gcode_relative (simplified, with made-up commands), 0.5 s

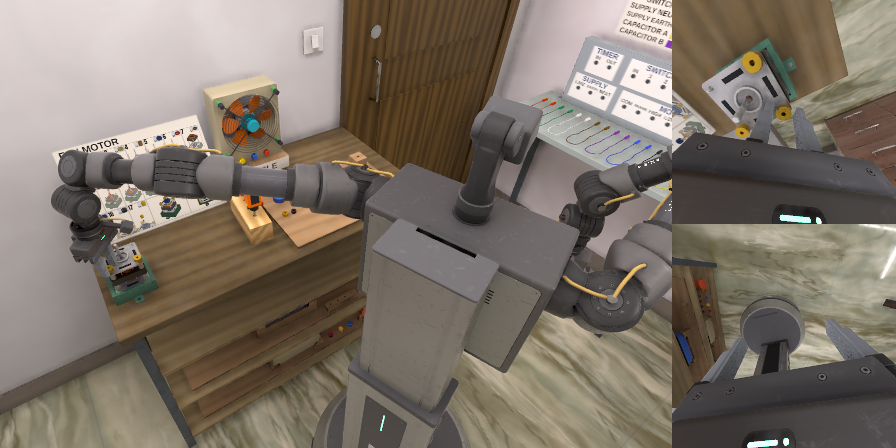R 342 -180 914, 0 0 -100, 0 -100 0, 110. L -329 735 946, 0 0 -100, -88 -48 0, 29. Base. Camera -587 -133 1762, 61 42 -67, 58 -81 2

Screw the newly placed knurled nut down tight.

T2 G91 G1 X-0.3 Y0.1 Z-0.3 A0.0 B-0.1 C3.3 S9.5
